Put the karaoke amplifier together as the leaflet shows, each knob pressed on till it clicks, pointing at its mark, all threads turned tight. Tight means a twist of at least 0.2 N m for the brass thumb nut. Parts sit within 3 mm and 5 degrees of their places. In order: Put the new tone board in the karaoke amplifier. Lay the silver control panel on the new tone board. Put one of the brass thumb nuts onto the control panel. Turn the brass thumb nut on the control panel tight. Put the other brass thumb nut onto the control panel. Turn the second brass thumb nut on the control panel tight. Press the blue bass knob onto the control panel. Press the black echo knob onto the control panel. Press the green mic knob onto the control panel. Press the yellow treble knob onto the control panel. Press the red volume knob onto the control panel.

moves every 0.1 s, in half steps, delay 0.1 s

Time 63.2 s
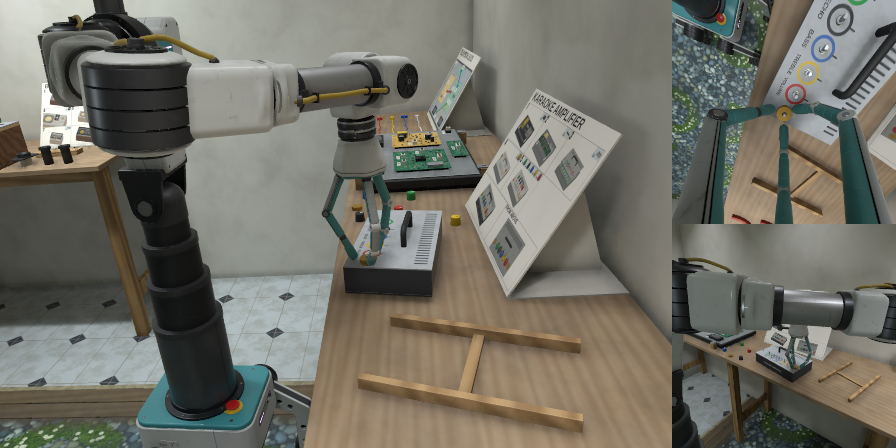C523 R505599454500600500599500485031t500478700i519511699m481511699e450517384

R499502504498372499500
R499502502498418499500
hold
hold
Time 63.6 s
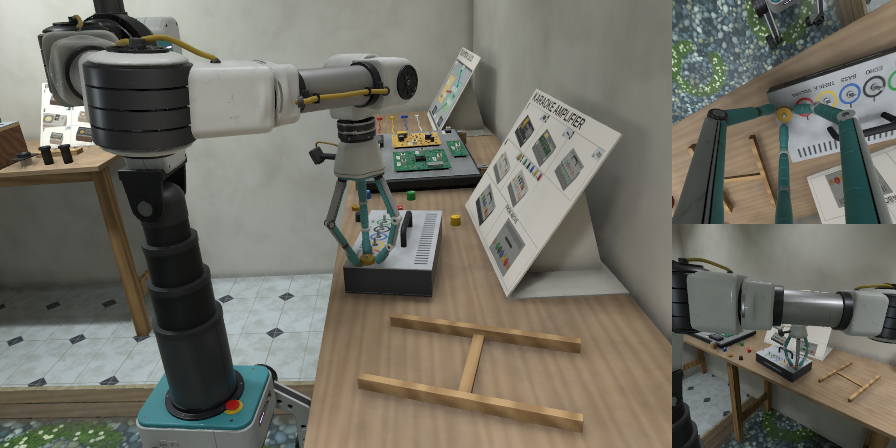C523 R505600454500600500587500550031t500478700i518511699m481511699e451517385

hold
R497498503
Rt500503500i499499501m502499500
R497502503t500505500i497498501m504498500
R497504501i496498500m504498500
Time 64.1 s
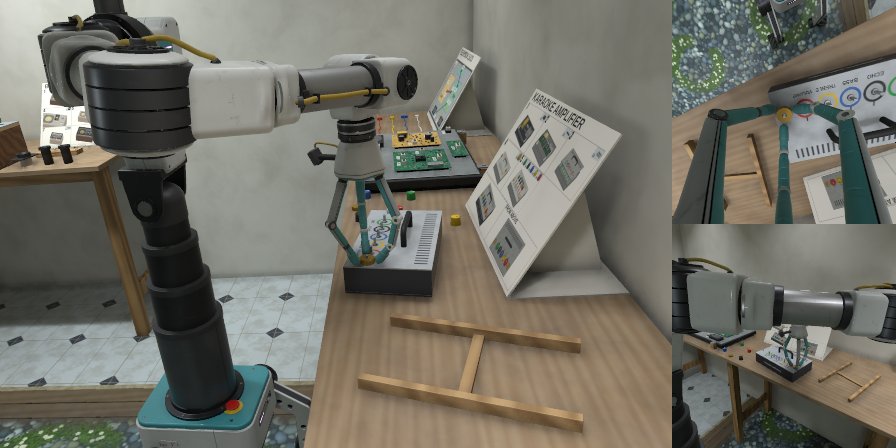C523 R505600454500600500586500552028t500480700i518511700m482510699e451517385

Rt500504499i495497498m504498499
Rt500509497i488493496m511493496
Rt500510497i488493496m512493496
R499498504500508500500
